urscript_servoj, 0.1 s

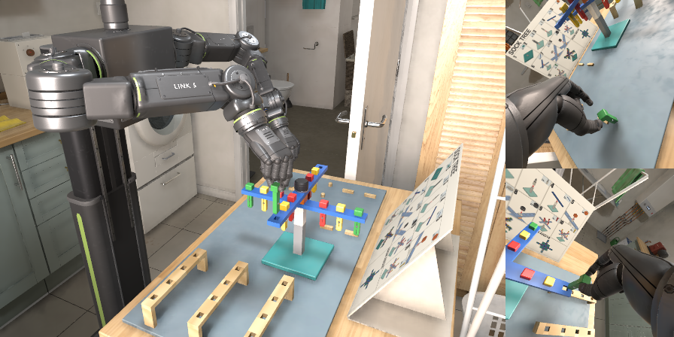R joints 96 43 -98 103 57 -78 81, 584 -177 1117, 0 0 -100, 96 -28 0, 5, tips 13 27 104, 13 51 105, 6 38 53, -8 35 48, -18 35 43. L joints 71 79 -105 122 46 -30 32, 418 271 942, 1 0 -100, -85 52 -1, 18, tips 12 -18 104, 13 -60 105, 6 -37 62, -8 -34 55, -18 -33 50. Torso joints 831. Base. Camera 860 -811 1476, -41 80 -43, 89 45 -2
servoj([1.6810, 0.7553, -1.7044, 1.8046, 0.9923, -1.3628, 1.4208]) # right
rq_move(239) # right
set_thumb([0.013, 0.027, 0.104]) # right
set_index([0.013, 0.051, 0.105]) # right
set_middle([0.006, 0.038, 0.053]) # right
set_ring([-0.008, 0.035, 0.048]) # right
set_little([-0.018, 0.035, 0.043]) # right
servoj([1.2331, 1.3857, -1.8274, 2.1320, 0.8006, -0.5171, 0.5653]) # left
rq_move(199) # left
set_thumb([0.012, -0.018, 0.104]) # left
set_index([0.013, -0.060, 0.105]) # left
set_middle([0.006, -0.037, 0.062]) # left
set_ring([-0.008, -0.034, 0.055]) # left
set_little([-0.018, -0.033, 0.050]) # left
set_torso([0.831])
set_base([0.000, 0.000, 0.0000])

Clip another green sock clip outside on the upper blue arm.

servoj([1.6966, 0.7254, -1.7298, 1.7981, 0.9921, -1.3812, 1.4757]) # right
rq_move(255) # right
set_thumb([0.014, 0.037, 0.101]) # right
set_index([0.015, 0.040, 0.102]) # right
set_little([-0.018, 0.034, 0.043]) # right
servoj([1.2453, 1.3843, -1.8428, 2.1319, 0.7969, -0.5150, 0.5703]) # left
rq_move(198) # left
set_index([0.012, -0.060, 0.105]) # left
set_base([0.000, 0.000, 0.0001])
